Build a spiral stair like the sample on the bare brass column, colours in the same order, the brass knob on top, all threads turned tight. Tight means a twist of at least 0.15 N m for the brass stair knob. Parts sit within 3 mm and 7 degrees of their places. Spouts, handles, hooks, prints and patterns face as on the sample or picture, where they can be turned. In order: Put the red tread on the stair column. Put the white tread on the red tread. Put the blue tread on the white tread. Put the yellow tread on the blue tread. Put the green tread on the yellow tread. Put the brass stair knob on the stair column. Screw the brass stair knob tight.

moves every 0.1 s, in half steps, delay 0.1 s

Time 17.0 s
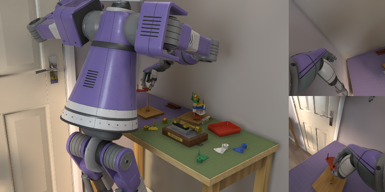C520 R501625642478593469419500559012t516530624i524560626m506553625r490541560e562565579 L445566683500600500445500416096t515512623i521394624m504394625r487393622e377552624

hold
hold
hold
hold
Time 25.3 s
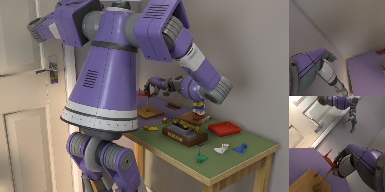C520 R503633642461578549440438551009t516531625i524559626m506552625r490541560e567596542 L445566683500600500445500416096t515512623i521394624m504394625r487393622e377552624

R500500500
hold
hold
hold
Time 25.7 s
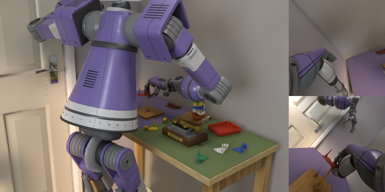C520 R503633642461578549440438551009t516531625i524559626m506552625r490541560e567596542 L445566683500600500445500416096t515512623i521394624m504394625r487393622e377552624

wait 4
R498506499
R498516499503502499500
R500530500504504499500
R500540500504504499500
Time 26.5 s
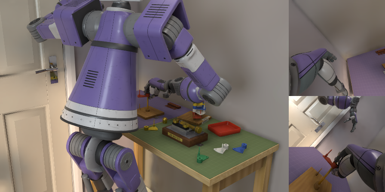C520 R503637642462577551441437550009t516531625i524559626m506552625r490541560e564599540 L445566683500600500445500416096t515512623i521394624m504394625r487393622e377552624

R498544499505504498500
R500540500505504498500
R500534500
R502532501
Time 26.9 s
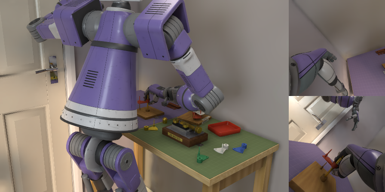C520 R503645642463576554441436550009t515532625i524559626m506552625r490541560e557605538 L445566683500600500445500416096t515512623i521394624m504394625r487393622e377552624

R501530503
R502536501
R502536501
R502534501t500503499
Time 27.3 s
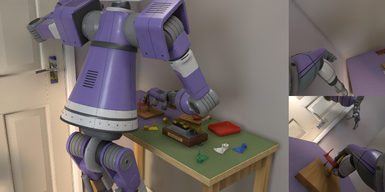C520 R503649642463575555441436549007t515535624i525560626m506553625r490541560e553607538 L445566683500600500445500416096t515512623i521394624m504394625r487393622e377552624

Rt500502499i499495499m501498499
hold
hold
hold
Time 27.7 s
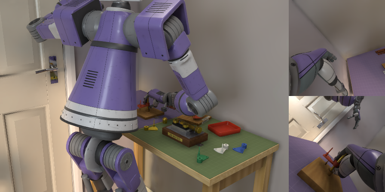C520 R503649642463575554442436549006t515536623i525560626m506553625r490541560e553607538 L445566683500600500445500416096t515512623i521394624m504394625r487393622e377552624

hold
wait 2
R500516500500500500500
R499510502t501501500
R499504502
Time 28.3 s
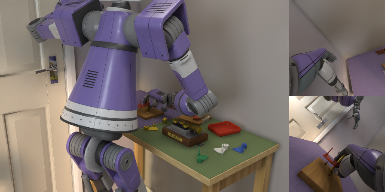C520 R503649642462575555442435549006t514535623i525560626m506553625r490541560e553607538 L445566683500600500445500416096t515512623i521394624m504394625r487393622e377552624

R500496500
R500488500
R499484502
R499482502502506501500
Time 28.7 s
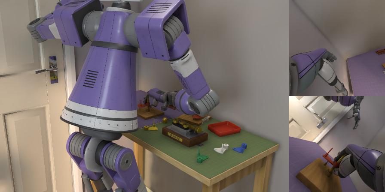C520 R503648642463576554441436550004t514535624i525557625m506550624r490541560e555606538 L445566683500600500445500416096t515512623i521394624m504394625r487393622e377552625

R500482500502512501500t501503500m500501501
R500482500502520501500
R501484498502528501500
R501490496499534502500t501504499i499498500m500500501
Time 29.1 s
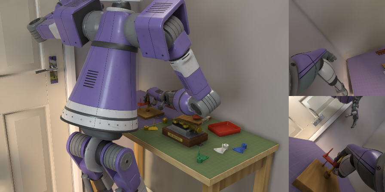C520 R503645643473574561452435558004t514535624i524556625m506550625r490541560e556606535 L445566683500600500445500416096t515512623i521394624m504394625r487393622e377552624

R500500494497536501500
R500504494497538501500
R502506494498536499500e506494513
R502506494500532500500
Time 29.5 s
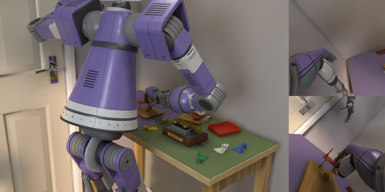C520 R503645642491575566469435570002t513536624i524557626m506549625r490541560e561602538 L445566683500600500445500416096t515512623i521394624m504394625r487393622e377552624

R500506494500528500500
R499506496498520499500e484512498
R501506496498512499500
R501506496500506500500
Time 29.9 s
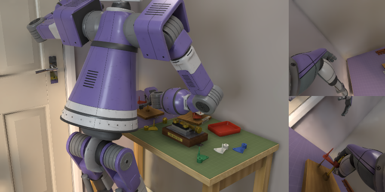C520 R504645642499575566479436574002t513536624i524557626m506550625r490541560e558604538 L445566683500600500445500416096t515512623i521394624m504394625r487393622e377552625

Rt503502500i499496499m500499499
hold
hold
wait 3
R501506496500506500500
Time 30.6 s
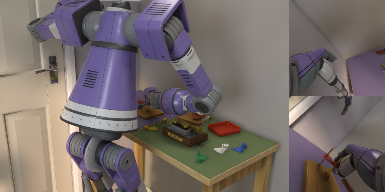C520 R504645642500575566479436574002t513536624i524557626m506549624r490541560e558605538 L445566683500600500445500416096t515512623i521394624m504394625r487393622e377552625

R499506496500512500500
R499508496500518500500
R499508496502524501500t504502499i499494498
R499510496502528501500e461522497
